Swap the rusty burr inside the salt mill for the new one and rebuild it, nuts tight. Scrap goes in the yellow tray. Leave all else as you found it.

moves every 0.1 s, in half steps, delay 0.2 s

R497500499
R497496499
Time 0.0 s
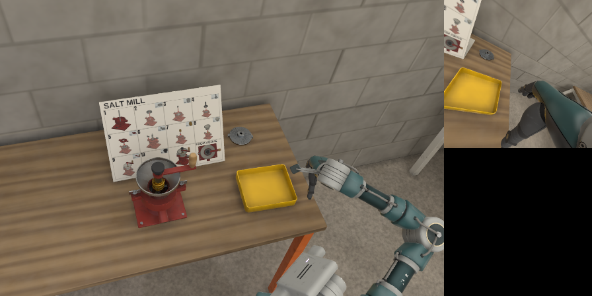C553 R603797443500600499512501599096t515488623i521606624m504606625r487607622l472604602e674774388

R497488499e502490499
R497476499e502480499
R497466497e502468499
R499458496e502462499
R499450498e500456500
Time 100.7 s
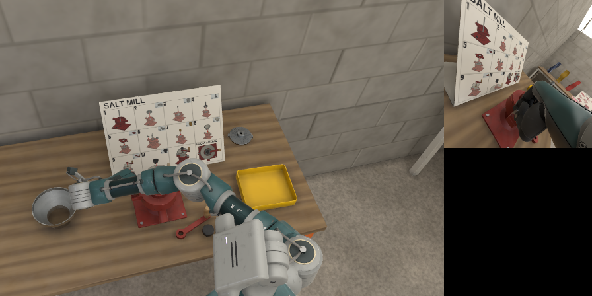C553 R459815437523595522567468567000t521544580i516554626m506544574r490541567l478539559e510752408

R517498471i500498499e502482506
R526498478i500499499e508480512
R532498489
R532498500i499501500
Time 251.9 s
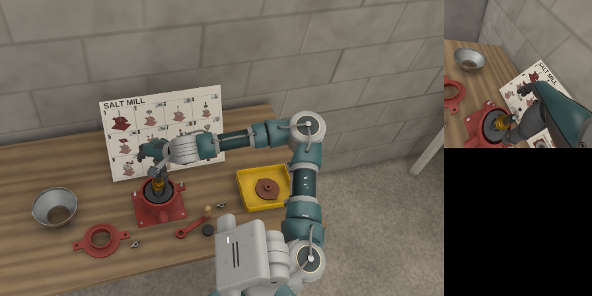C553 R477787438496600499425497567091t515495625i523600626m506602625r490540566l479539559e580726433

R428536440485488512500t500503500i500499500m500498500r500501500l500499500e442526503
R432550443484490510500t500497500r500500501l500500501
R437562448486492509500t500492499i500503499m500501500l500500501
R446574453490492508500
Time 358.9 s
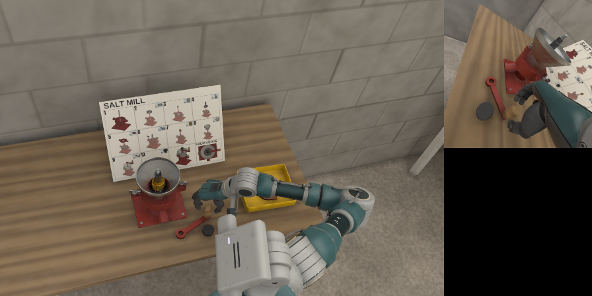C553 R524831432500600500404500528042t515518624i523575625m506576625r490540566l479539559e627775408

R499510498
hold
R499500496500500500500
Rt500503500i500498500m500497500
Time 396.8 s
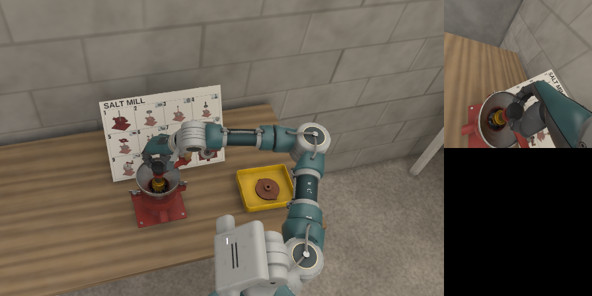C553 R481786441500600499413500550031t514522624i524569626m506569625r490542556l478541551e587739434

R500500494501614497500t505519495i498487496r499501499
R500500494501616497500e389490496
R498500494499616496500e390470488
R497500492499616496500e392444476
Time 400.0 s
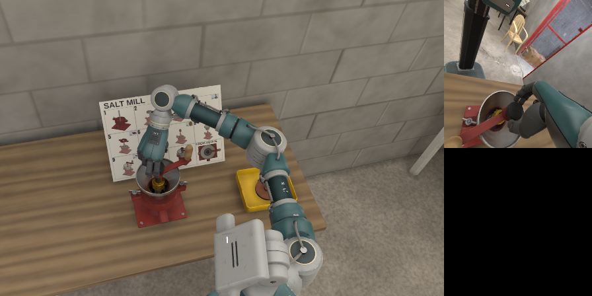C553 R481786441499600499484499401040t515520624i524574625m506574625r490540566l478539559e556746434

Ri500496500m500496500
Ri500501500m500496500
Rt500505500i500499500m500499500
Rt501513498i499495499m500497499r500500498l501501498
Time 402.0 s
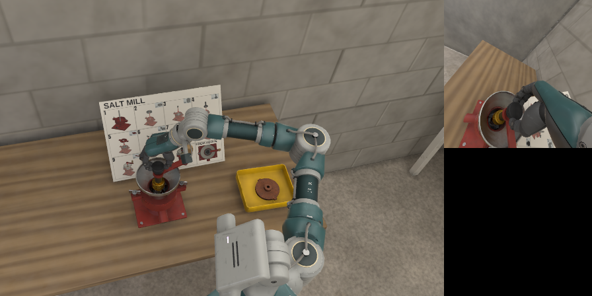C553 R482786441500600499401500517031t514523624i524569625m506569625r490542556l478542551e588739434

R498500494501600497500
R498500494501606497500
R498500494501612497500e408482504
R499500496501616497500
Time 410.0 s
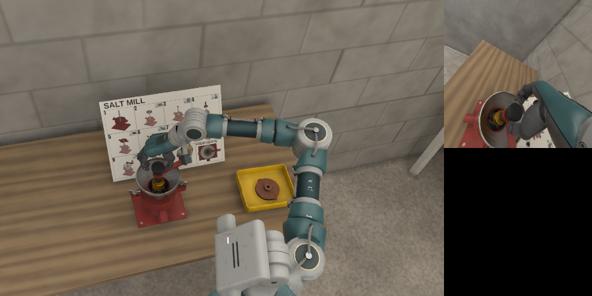C553 R481786441500600500400500493046t515516624i523577626m506578625r490540566l478540559e587736434

R499500496500386500500
R499500496500384500500t500502500i500497500m500498500
R499500496502384499500t500505500i500495500m500495500e378494492
R501500496502390499500i500495500
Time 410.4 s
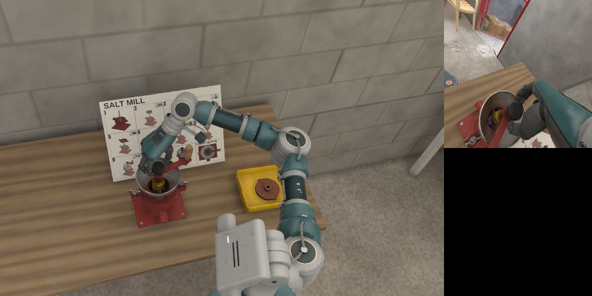C553 R482786441500600499431499428046t515516624i523577626m506577625r490540566l479539560e573747436

R501496496501428497500t500504500i500495500m500495500
R501498497501468497500t500503500i500495500m500495500
Rt500499500i500494500m500495500
R501498497i500499500m500495500
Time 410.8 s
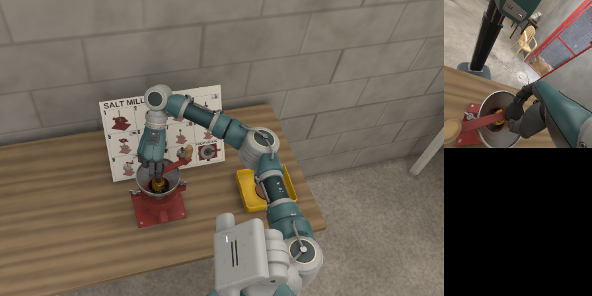C553 R481786441499600498495498400037t515520624i523572626m506572625r490540566l479539560e553747434

Rt501504499i500497499m500499499
Rt501513498i499494498m500496498r500500498l500500498
R499500498502504499500t501515498i499492498m500494498r500500497l501500497
R501498497502524499500
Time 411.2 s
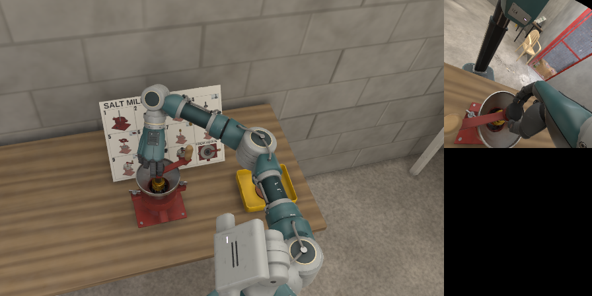C553 R481786441500600499498499400034t515520624i524569626m506569625r490540566l479539560e551746433

R501498497502546499500t501513498i499491498m499492498r500500497l501501497e546500510
R501500497500558500500t502515497i499491498r500500497
R499498498500564500500t503516497i499490498m499491497l500500498
R499500498500584500500t504519495i499489497m500490496r500500497l500500498
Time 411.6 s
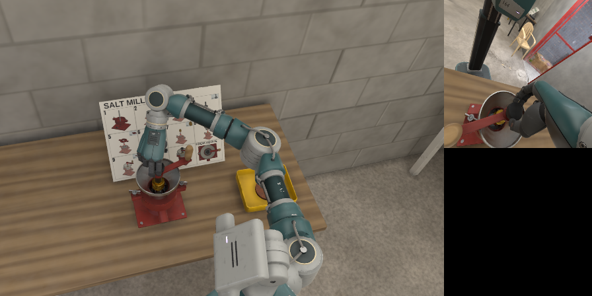C553 R482786441500600500477500403032t513522624i524569625m506569625r490540562l479540556e559746435

R499500498500604500500l500500498e599500504
R501500497501612502500r499500497l500501498
R501500497501610502500r499501498l500501498
R501498497499604503500
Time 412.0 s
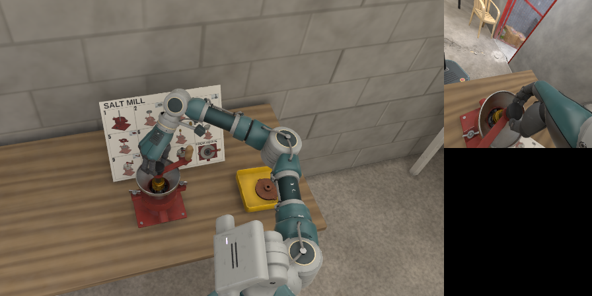C553 R481786441501600500424501435031t514523624i524569625m506569625r491540559l479540553e577746436

R501498496499596503500
R501498496500590500500t505518496r500501499l500501499e528466495
R501498496500588500500
R501500496500590500500
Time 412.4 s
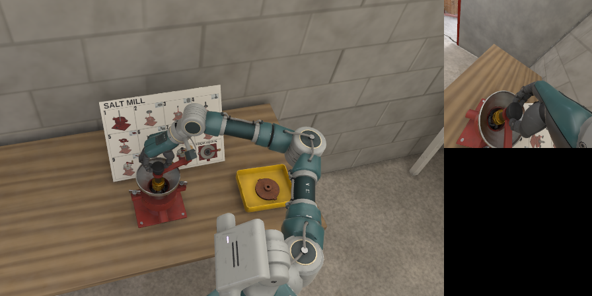C553 R481786441500600499400500493031t513523624i524568625m507569625r490541557l479541552e587744435

R500500494500594500500t505518496i498489497r500501499
R500500494500600500500
R500500494502606499500
R500500494501612497500
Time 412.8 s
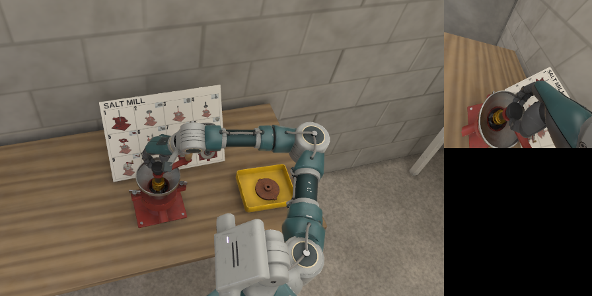C553 R482786441500600499416501554031t514523624i524569625m506569625r490542556l478542551e586739434

R498500494499616498500
R498500494499618498500e390490494
R498500494499616498500e388466484
R498500494501616496500e393440474
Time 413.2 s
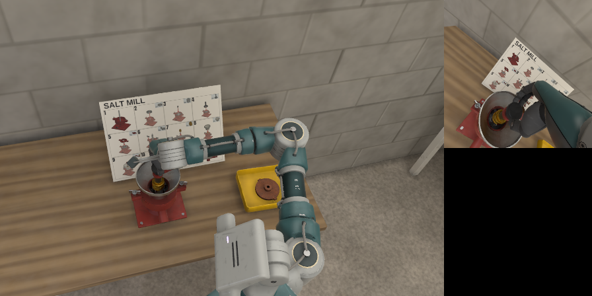C553 R482786441499600499479501598031t514523624i524569625m506569625r490542556l478542551e570738436

R498498494501592497500t503509498i499494499m500495499e421440473
R498498494501552497500t501500500i500500501m500499500e457460481
R498498494500506500500t500499500i500501500m500501500e490466489
R499498496500468500500t500498500i500501499e512454492
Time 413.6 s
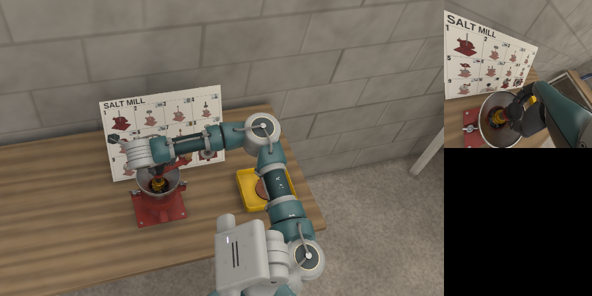C553 R482787441500600500553501585031t514523624i524569625m506569625r490542556l478542551e550728431

R499500496500446500500t500498500i500501499m500501499
R499498496500440500500t500497500i500502500m500502500e542480505
R499500496500428500500t501495500i500506500m500506500r500500503l500499503
R499498496500408500500t501496500i499506500m500506500r500499504
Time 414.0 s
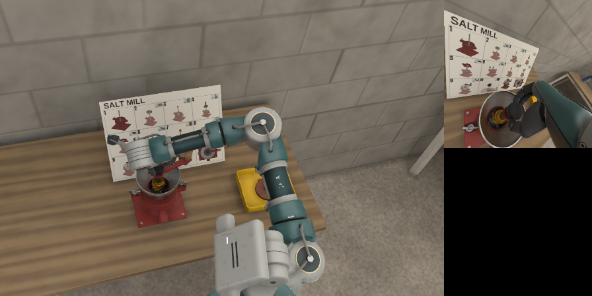C553 R482786441500600500541500591036t514521624i524572625m506572625r490542556l478542551e552720430

R501500497500392500500i499504500r500497504l501498506
R503498497501386502500i500501500m500501500r500499505l500499503
R501498497501388502500l500500503
R501498497501396502500r500500504l500500502e582522499
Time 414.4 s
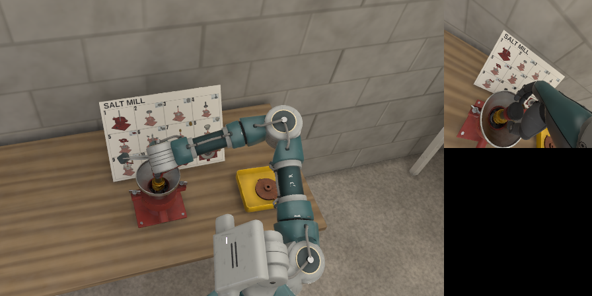C553 R481787441501600499479501598046t515516624i524578625m506578625r490541560l478540554e568721432

R499498498501404502500r500500502
R497498499501412504500r500500502
R499500498499418503500l501500501
R500500500499422503500r500500501
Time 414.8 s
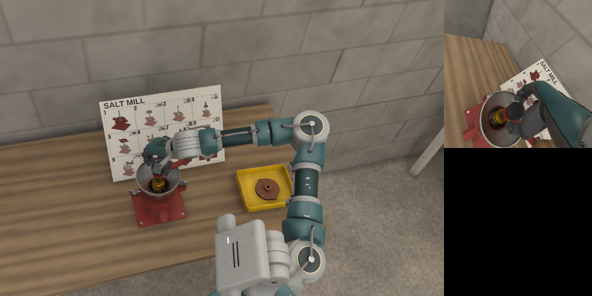C553 R482786441501600500413501550047t515516624i524578625m506578625r490540565l478540558e586727433

R500498500500422500500e496544508
R499498498500420500500l500499501e487568511
R499500498500414500500e464580512
R501502497500402500500e441572512
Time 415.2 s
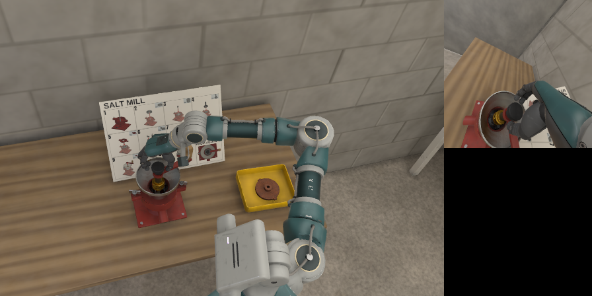C553 R482786441500600500400500503047t515516624i524578625m506578625r490540566l479540559e587732433

R499500498500390500500
R499498496500386500500
R498500494502384499500t500504500i500496500m500496500e389502496
R500500494502384499500t500505500i500495500
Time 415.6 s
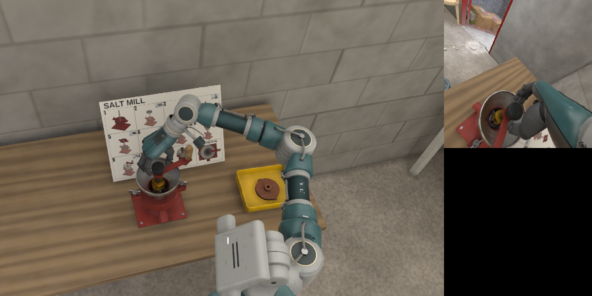C553 R482786441500600499428499431047t515516624i524578625m506578625r490540566l479539560e571747436

R501496496502400499500i500495500m500495500
R499498498501440497500t500504500i500495500m500496500
R501498497501476497500t500499500i500495500m500496500
Ri500495500m500496500
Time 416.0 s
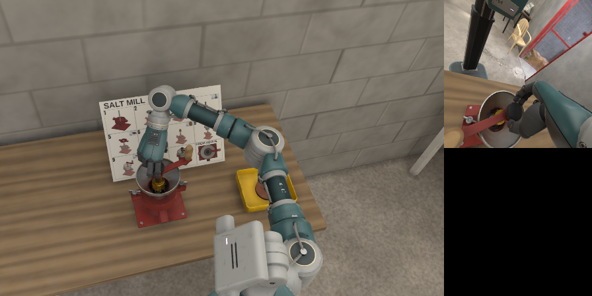C553 R481787441499600499488499401039t515519624i524573625m506573625r490540566l479539560e555746434

R501498497i500499500m500496500
Rm500495500
Rt500507499i499496499m500498499l500500499
Rt501514498i499492498m500495498r500500497l501500498
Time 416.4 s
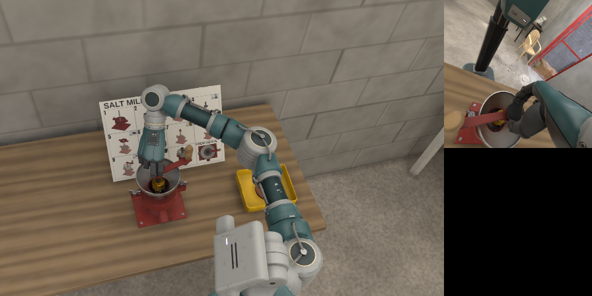C553 R482786441500600499498499400035t515519624i524569626m506569625r490540566l479539560e551746433

Rt502521495i498489497m500492496l501500497
R499500498502510499500t501516497i499491498m500492497r500500497
R499500498500532500500t501516497i499489498m499491497r500500497l501500497
R501498497500550500500t502517496m499490497r500500497
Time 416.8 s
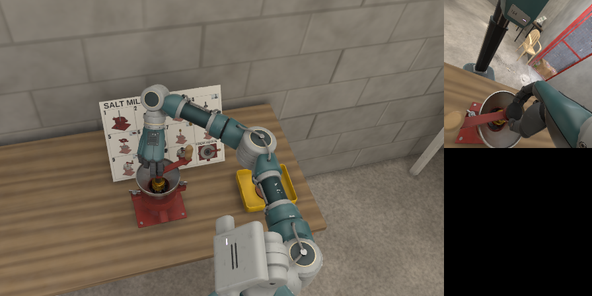C553 R482786441500600499498499400031t515522624i524569625m506569625r490540564l479539558e551746433

R501500497500558500500t502520495i498487497m499489497r500500497l500500498
R499500498500570500500t504523494i497486496m500488496r500500497l500500498e573502509
R499500498500590500500t504524493m500487495l500501498
R501500497500606500500r500501498l500501498
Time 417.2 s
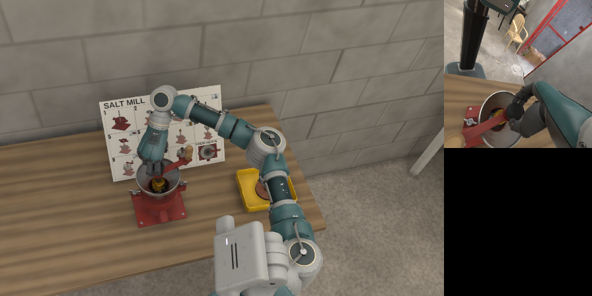C553 R481786441500600499463500407030t514522624i525568626m506568625r490540560l479539554e564747435

R501500497501612502500r500501498
R501500497501610502500e588480492
R501500497501600502500r499501499l500501499
R501500497500592500500
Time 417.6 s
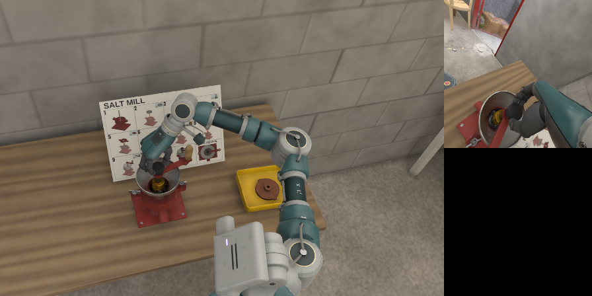C553 R481787441501600500415500448030t514523624i524568626m506568625r491541558l479540552e579746436

R501500496500590500500
R501500496500590500500m500488496r500501499l500501499
R501500496500590500500
R501500496500596500500
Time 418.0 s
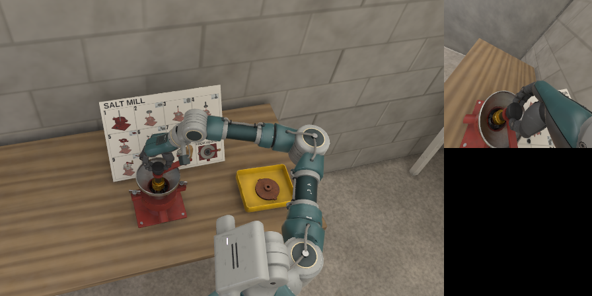C553 R481787441500600499402500521030t514523624i524568626m506568625r490541557l478541551e588740434

R500500494499602498500
R500500494501608497500
R500500494501614497500t505524493r500501500e404486504
R500500494499616498500
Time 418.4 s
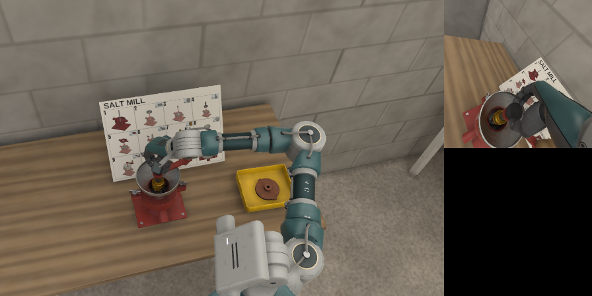C553 R481787441499600499438501579030t514523624i524568626m506568625r490542556l478542551e578738435

R500500494499616498500e393482491
R500502494499616496500e393456480
R497500492499614496500t504521494i498487496m499489496e400432469
R498500494501582497500t502509499i499495499m500495499e429444472
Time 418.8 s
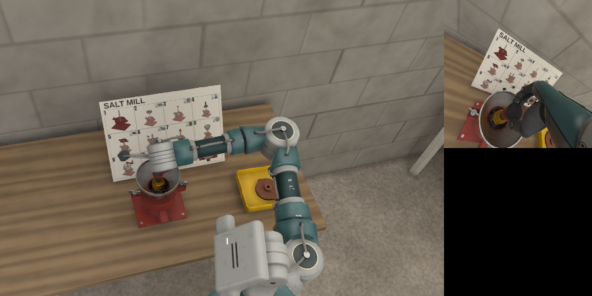C553 R482787442499600499516501599030t514523624i524568626m506568625r490543556l478542551e558732434

R498500494501538497500t500499500i500501500m501500500e464468483
R498500494499492498500m501501500
R498500494498460501500t500498500i500501500m500501500
R501500496500444500500t500498500i500501500m500501500
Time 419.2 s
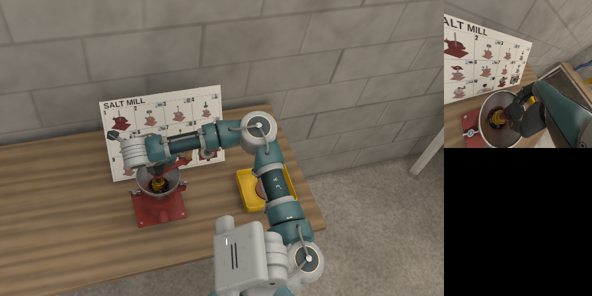C553 R482787441500600500558500581033t514522624i524570626m506570626r490543556l478542551e549724430

R499498496500438500500t500495500i500504500m500504500e549490508
R499498496500422500500t500495500i499508499m500507499r500500503l500499501
R499498496500402500500t501497500i499506499m500507499r500499504l501498505
R503500497501388502500i500503500m500503500r500498507l500499504e603512511
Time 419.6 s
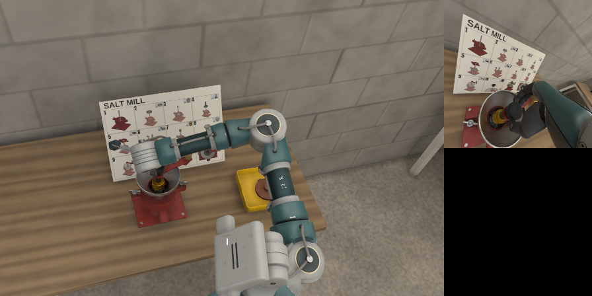C553 R482787441500600499527501596038t514519624i524572626m506572626r490543556l478542551e556723431

R501498497501386502500r500499504l501499506
R501498497501390502500i500499500m500499500r500500503
R499500498501398502500m500499500r500500502l501499504e576526499
R500500500501406502500l500500502
